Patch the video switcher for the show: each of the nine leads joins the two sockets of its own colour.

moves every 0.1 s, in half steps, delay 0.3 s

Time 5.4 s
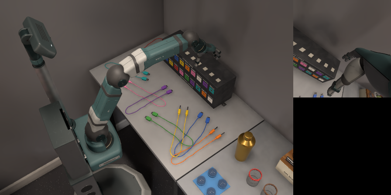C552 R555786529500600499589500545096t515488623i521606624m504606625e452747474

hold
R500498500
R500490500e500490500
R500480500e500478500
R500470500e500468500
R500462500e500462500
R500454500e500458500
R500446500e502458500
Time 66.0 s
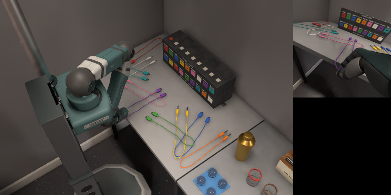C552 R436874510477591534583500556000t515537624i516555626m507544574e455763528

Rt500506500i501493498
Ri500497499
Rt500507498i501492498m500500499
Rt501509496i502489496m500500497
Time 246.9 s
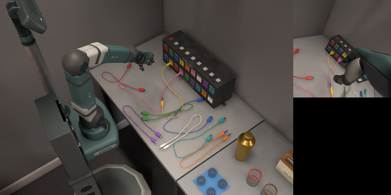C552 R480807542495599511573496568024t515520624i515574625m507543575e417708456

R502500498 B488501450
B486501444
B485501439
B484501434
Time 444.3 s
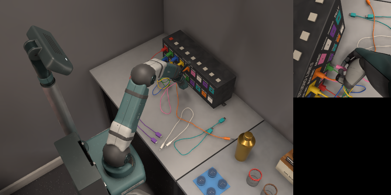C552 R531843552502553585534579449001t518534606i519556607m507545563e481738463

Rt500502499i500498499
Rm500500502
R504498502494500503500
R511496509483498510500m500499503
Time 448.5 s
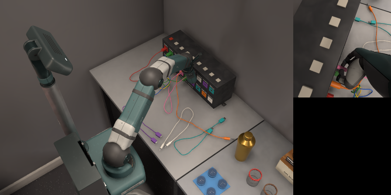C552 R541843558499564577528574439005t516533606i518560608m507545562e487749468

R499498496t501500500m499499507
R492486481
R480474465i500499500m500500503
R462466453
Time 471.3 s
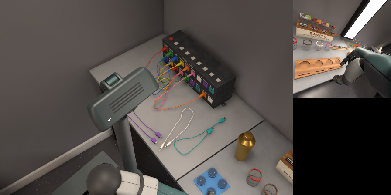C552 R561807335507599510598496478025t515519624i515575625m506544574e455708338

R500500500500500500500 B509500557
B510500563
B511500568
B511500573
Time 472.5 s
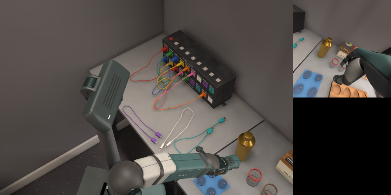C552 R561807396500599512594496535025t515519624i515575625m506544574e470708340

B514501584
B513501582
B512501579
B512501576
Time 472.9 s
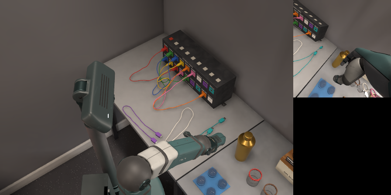C552 R548807423497599512580496560025t515519624i515575625m506544574e477708345

B512500571
B511500567
B509500562
B508500556
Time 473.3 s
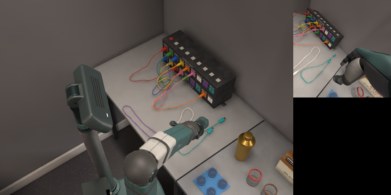C552 R533807442494599510565496576025t515519624i515575625m506544574e481708350

B508500549
R502500498 B507500542
B506500535
B505500528
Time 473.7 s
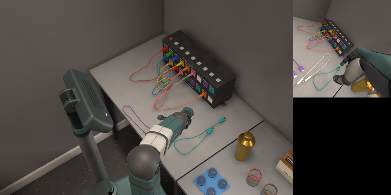C552 R518807453493599509551496586025t515519624i515575625m506544574e483708353

B503500520
B502500513
R500500498
hold
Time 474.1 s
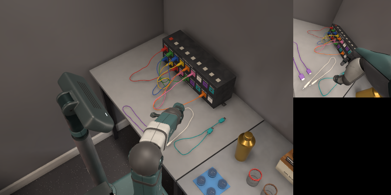C552 R511807458492599509543496590025t515519624i515575625m506544574e484708355

R502500500
hold
hold
R494530511511512509500t500504500i500496500
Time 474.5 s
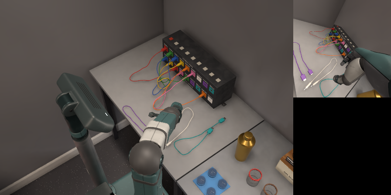C552 R510807458492599509542496591025t515519624i515575625m506544574e484708356

R491562523524526519500t500505500
R485592534537536529500i500496500
R483610540543540538500t500503500i500497500
R480618542547540544500t501517496i502483496m500500498
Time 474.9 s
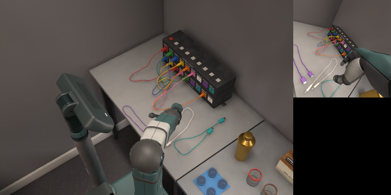C552 R509811460488598515548493587022t515521624i515573625m506544574e485708358

R478622544548536549500t500506499i500493499m500500499
R478620544548532551500t501519495i502482495m500500497
R480618542546528552500t499491502i498509502m500500501
R484598532538520545500i499510502
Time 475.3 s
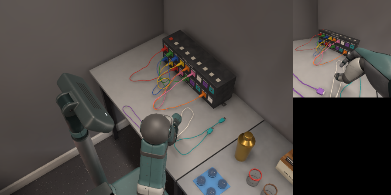C552 R504837471468578553576487564003t516533622i517560623m506544573e494719395

R487574523530514534500
R494540511518506518500
R499516504
hold
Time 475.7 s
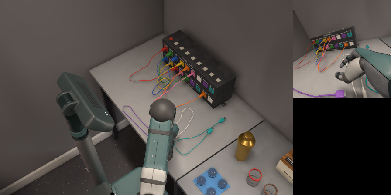C552 R500857480458547577587499549014t515527624i515568625m506544574e498747425

R500498498500500500500
R500500498
R493510495500498500500
R483520492500496500500
R474528486500494500500
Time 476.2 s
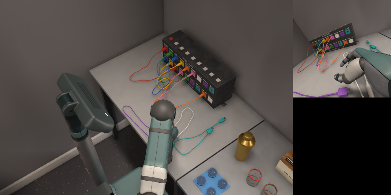C552 R500859480457544579588500548017t515524624i515569625m506544574e498750427

R472532484500494500500
R474538484500494500500
R479540489
R489536494500498500500
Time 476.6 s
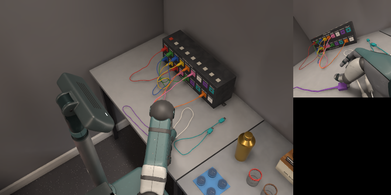C552 R496863478455544578586500550017t515524624i515569625m506544574e496756430

R494526497t500505500i499497500
R498514498
Rt499505500i500496500
Rt498504500i501496500
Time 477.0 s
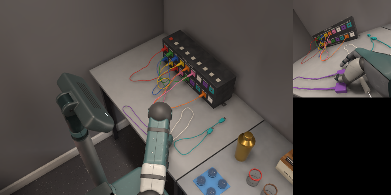C552 R492871476453544576585500553017t515525624i515569625m506544574e495764434

R500502502500500500500t497503500i500496500
Rt497501500i500496500
Rt497502499i500497499
Rt498505498i501495498m500500497
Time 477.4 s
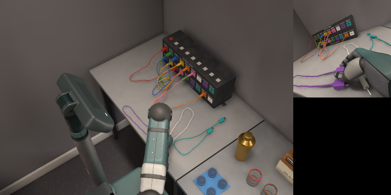C552 R492872476453544576585500553009t518531624i515566625m506544574e495765434

R502502500498500498500
R505500509485496490500t498506499i501494499m500500497
R508496517470490480500m500500497
R509494525458482468500m500500497
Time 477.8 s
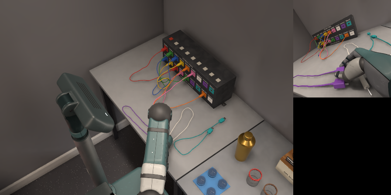C552 R492872476452544576585500553007t518532624i515564625m506544574e495765434

R512494532451474461500i500496499m500500497
R512494534449466457500t499507498m500500497
R512496534452456453500m500500497
R510498534456444448500m500500497
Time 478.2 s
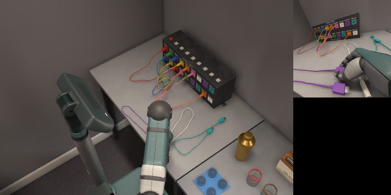C552 R493872479456568559579499561007t518531625i516562625m506544569e495749427

R508498533463434445500t497507498m500501498
R506500531471422440500
R502502529480414437500
R501504524492412434500
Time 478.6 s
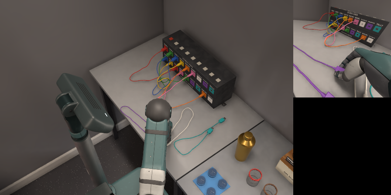C552 R496872485473595518552499585007t519531624i515562625m507544565e493740421

R501504520503414434500
R504508517512422435500
R504510515520430436500
R504512513528440439500
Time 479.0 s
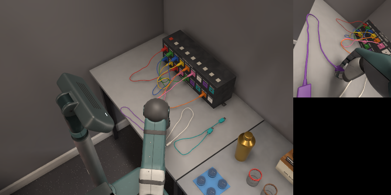C552 R498871490516599502491499600007t517532624i515563625m507545565e491741421

R506512513533452444500t501505499i501494499
R507512511534466454500
R505510509529478465500
R501506504519488480500
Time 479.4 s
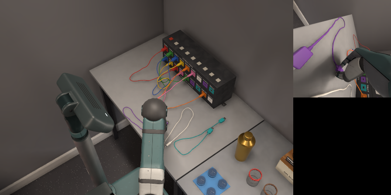C552 R500872495550580533445500583006t515533624i515564625m507545565e490746425

R500504500t503506499
R500502498502500498500
R500502498t503505499i501496499
Rt503507498i501493498
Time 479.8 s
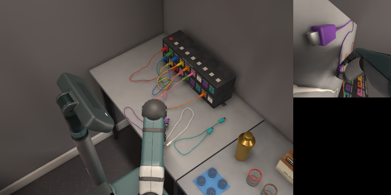C552 R501872497559561553433500574007t515532624i515563625m507545565e490751429

Rt503512496i501488496
R500500500t504516495i502484495
R500484500m500500499
R502464502t503514496i502487496m500500498
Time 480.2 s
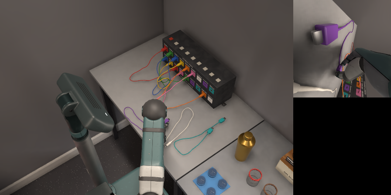C552 R502872497559560553433500574006t516533624i516563625m507545565e490752429

R521446525500504500500t501508498i501491498
R546438550500508502500t500506498i501493498
R567444571500512502500
R578454581500514502500
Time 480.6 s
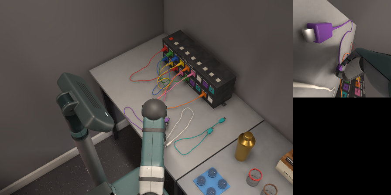C552 R502867498560560553433500575005t519534624i515563625m507545563e490746425

R577468589500512502500t500508498i501492498
R574482594500510502500t500510497i501491497
R568504600500508502500t500511497i502489497
R561522603500506500500t500513496i502487496
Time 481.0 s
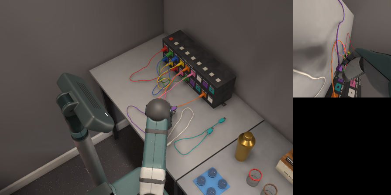C552 R517856513563561547440500580006t519533624i515563625m507545563e496745424

R551532607502504500500t500515495i502486495
R538532608t500516495i502484495
R521524587
R508516562t499516495i503484495
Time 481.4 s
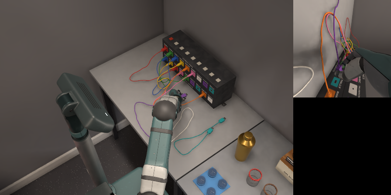C552 R531858535566562543445500584005t518533624i515563625m507545563e502761432

R500508532
R496504512t498513495i502485495
Rt498508497i501490497
Rt499506498i501492498
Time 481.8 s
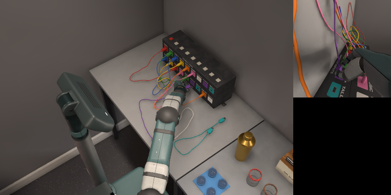C552 R536862552566562543446499584005t518534624i515563625m507545563e503777436

hold
hold
hold
R502502498
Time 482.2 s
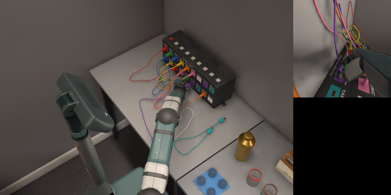C552 R535862553566562543446499584006t516533624i515563625m507545563e502777436

hold
R502500498
hold
hold
R505498505
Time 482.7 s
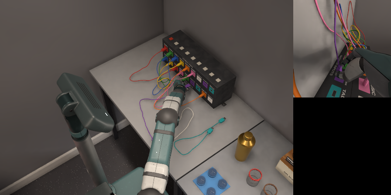C552 R536863552566562543446499584006t516533624i515563625m507545563e503777436

R509494507500502500500
R509496507
R507498505
R505500505
R503498504
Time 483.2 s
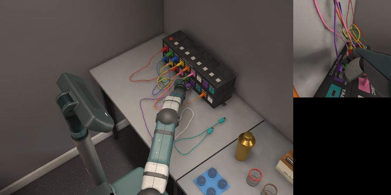C552 R537862553566562543446499584006t516533624i515563625m507545563e503778436

R504498502
hold
R502500502
R502500502
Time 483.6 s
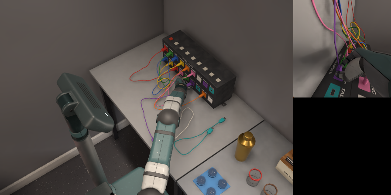C552 R538862554566562543446499584006t516533624i515563625m507545563e503779436

R504500501t500508498i501491498
Rt500510497i502489497
Rt500512497i502488497
Rt500514496i502486496
